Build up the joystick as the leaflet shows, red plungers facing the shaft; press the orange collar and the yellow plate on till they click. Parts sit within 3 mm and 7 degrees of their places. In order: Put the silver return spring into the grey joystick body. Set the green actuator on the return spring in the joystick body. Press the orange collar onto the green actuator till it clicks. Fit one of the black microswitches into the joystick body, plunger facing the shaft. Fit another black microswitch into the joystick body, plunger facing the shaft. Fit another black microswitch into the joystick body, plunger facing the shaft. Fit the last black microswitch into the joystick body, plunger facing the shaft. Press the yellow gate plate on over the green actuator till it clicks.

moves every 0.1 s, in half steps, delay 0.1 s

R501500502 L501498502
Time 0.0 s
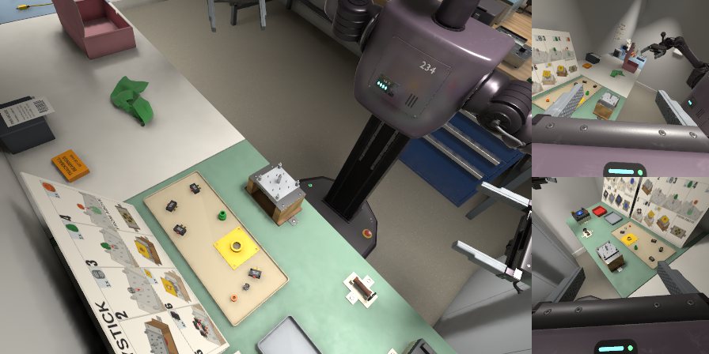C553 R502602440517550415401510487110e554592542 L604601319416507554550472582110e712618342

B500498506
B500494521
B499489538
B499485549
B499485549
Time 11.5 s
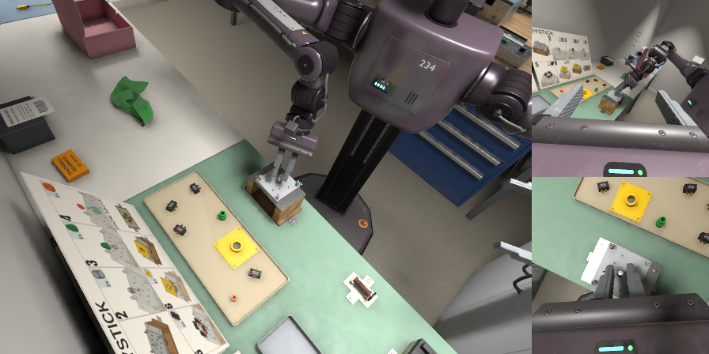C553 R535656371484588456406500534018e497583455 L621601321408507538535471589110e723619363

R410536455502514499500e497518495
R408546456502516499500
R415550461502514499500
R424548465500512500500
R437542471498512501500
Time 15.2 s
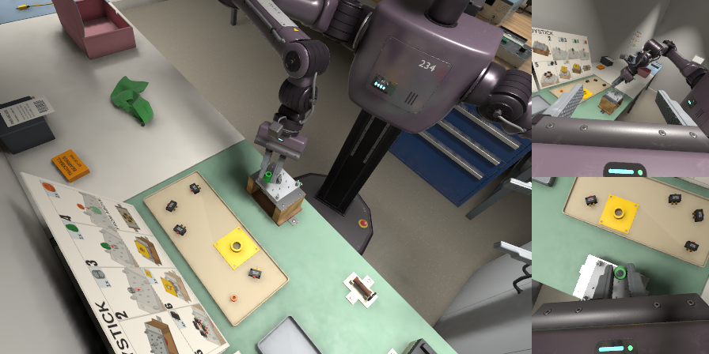C553 R529654368483589458407500538020e498582455 L622601321408507538535471589110e723619363

R525504516e504484495
R512506509e502494496
hold
hold
hold
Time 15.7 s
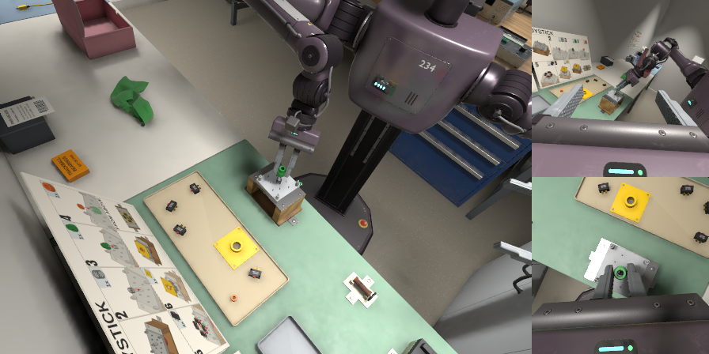C553 R536654372485590458406500534020e499578455 L621601321408507538535471589110e723619363

hold
R501502502
R501506502
R499508503
R499508503
R499510503
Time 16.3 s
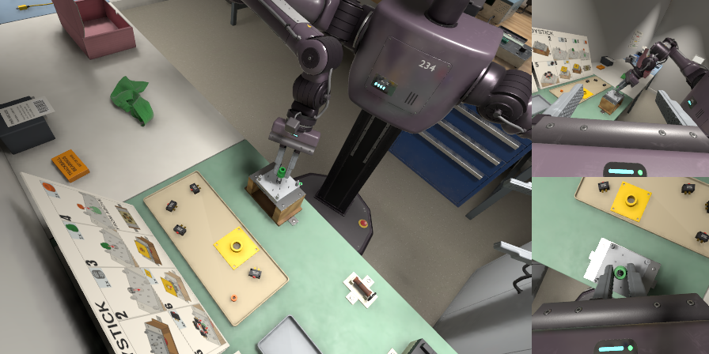C553 R536655372485590458406500534020e499578454 L621601321408507538535471589110e723619363

R499510503500498500500
R499510503
R499510503
R499510503
R499508503
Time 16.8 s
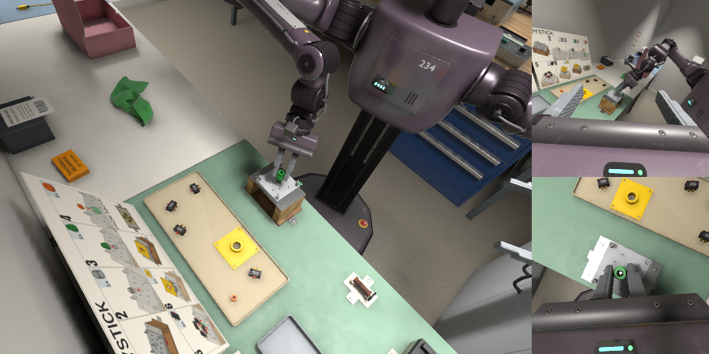C553 R536658371485590458406500534020e498580454 L621601321408507538535471589110e723619363

R499508503
R499510503
R499510503
R499498503
hold
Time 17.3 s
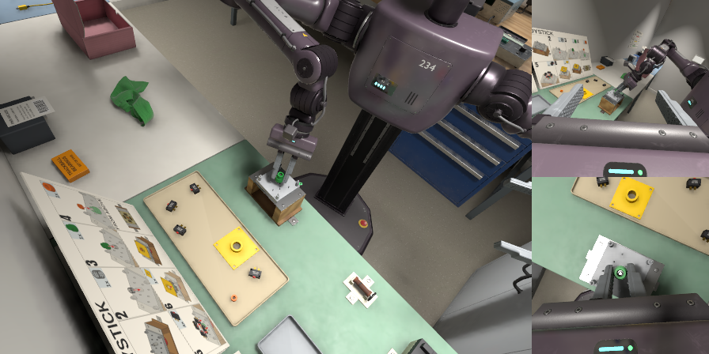C553 R536660371485589458406500534020e498581454 L622601321408507538535472589110e723619363

hold
hold
hold
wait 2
R499496503
hold
